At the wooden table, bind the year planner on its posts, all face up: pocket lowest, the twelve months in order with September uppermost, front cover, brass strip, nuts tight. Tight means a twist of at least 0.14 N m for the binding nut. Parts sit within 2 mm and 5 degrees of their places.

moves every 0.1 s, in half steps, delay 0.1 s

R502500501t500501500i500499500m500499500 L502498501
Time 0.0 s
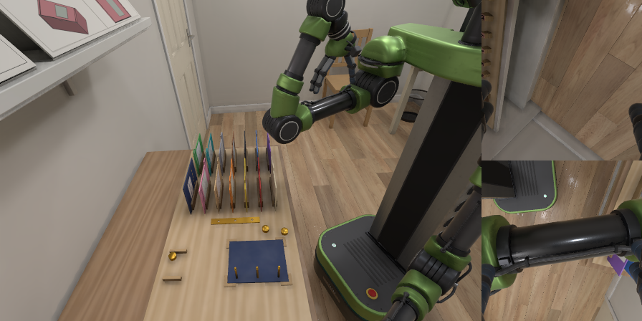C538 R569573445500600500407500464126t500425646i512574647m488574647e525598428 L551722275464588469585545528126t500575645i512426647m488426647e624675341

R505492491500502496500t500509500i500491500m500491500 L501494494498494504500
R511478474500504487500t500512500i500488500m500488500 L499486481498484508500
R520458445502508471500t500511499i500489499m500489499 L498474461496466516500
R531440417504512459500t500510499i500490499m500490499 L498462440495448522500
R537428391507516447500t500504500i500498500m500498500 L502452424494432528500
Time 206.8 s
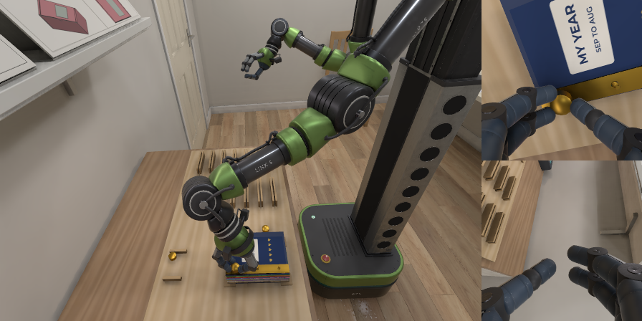C538 R499577500430521431485402485011t500486645i512514647m488514647e610579505 L485639330494600505582508443013t500517645i512487646m488487646e549556372

L501498498497630501500
L501498498497630501500
L499498497497630501500
L498498499497630501500
L500498500497630501500
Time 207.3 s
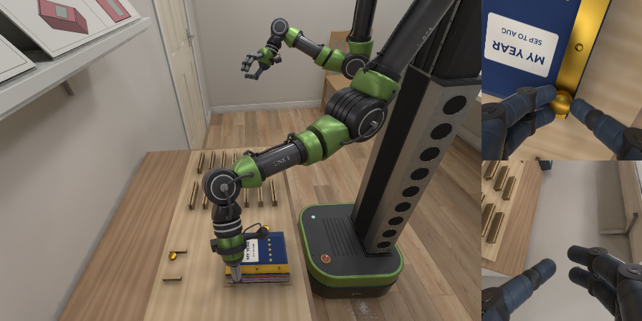C538 R499577500430521431485402485011t500486645i512514647m488514647e610579505 L484639330500600508510508401012t500516645i512486647m488487646e559565377

L499498502497628501500
L499498502497614501500
L502498501499592502500
L502498501499558502500
L502498501499530502500
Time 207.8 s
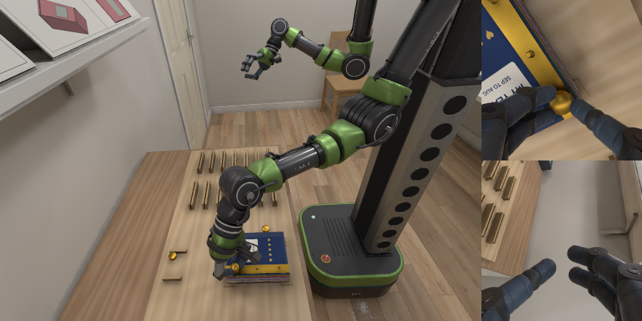C538 R499577500430521431485402485011t500486645i512514647m488514647e610579505 L484639330505600505432507427012t500516645i512486647m488487646e569570379

hold
hold
L502498501501500503500
hold
hold
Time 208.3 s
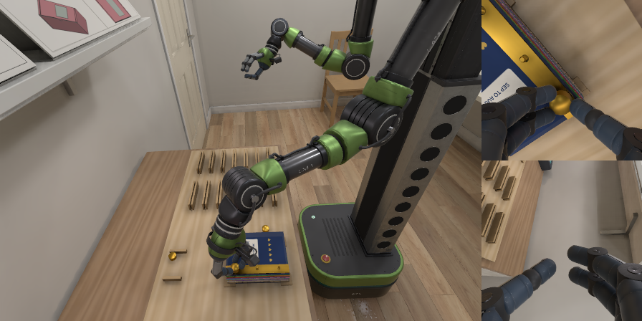C538 R499577500430521431485402485011t500486645i512514647m488514647e610579505 L484639330504600505428506431012t500516645i512486647m488487646e570571379

hold
L502496501502500496500t500496499i500504499m500502500
L500492500503500495500t500499500i500501500m500501500
L500488500506500494500t500501500i500498500m500499500
L501486498506496494500t500503500i500497500m500497500
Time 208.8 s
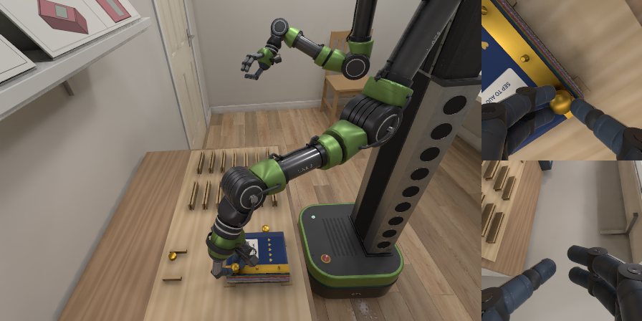C538 R499577500430521431485402485011t500486645i512514647m488514647e610579505 L484639330506600506429509431014t500517645i512486647m488486647e569570379

L501484498505476496500t500504500i500496500m500496500
L504486497504448497500t500503500i500495500m500495500
L504488497503412499500m500496500
L504490497500380500500t500501500
L505492498498360499500
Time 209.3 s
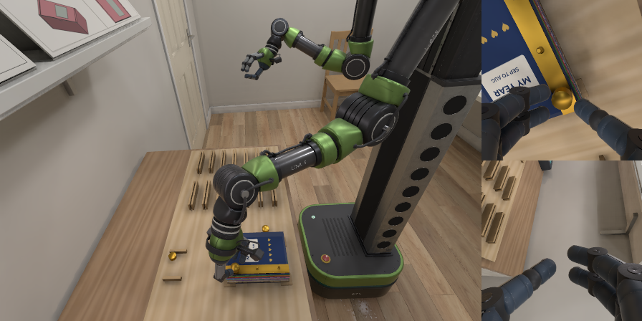C538 R499577500430521431485402485011t500486645i512514647m488514647e610579505 L484636330504599512465513407023t500521645i512480647m488481646e565568378

L505496498498352499500m500499500
L505496498498350499500
L506498501498350499500
L508498502498350499500
L507498504499350497500
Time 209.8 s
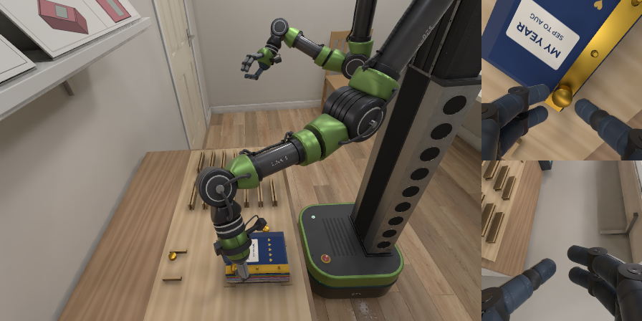C538 R499577500430521431485402485011t500486645i512514647m488514647e610579505 L485636330492599510557513419024t500521645i512480647m488480646e557563375

L507496504501350498500
L506496506501350498500
L505496507501350498500
L503496506503350499500
L502496505503350499500
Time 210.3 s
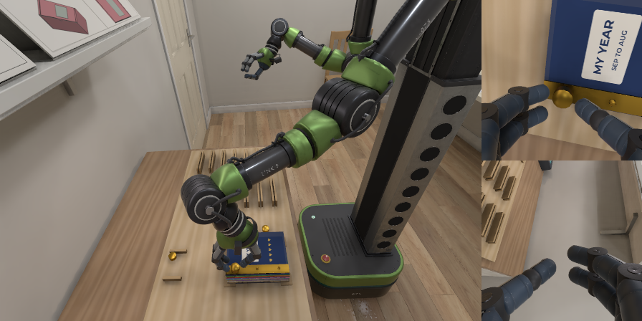C538 R499577500430521431485402485011t500486645i512514647m488514647e610579505 L485636330487599497598513514024t500521645i512480647m488480646e549556369

L502498505503350499500
L500498504502348501500
L497498505502348501500
L497498505502348501500
L497496505504350502500
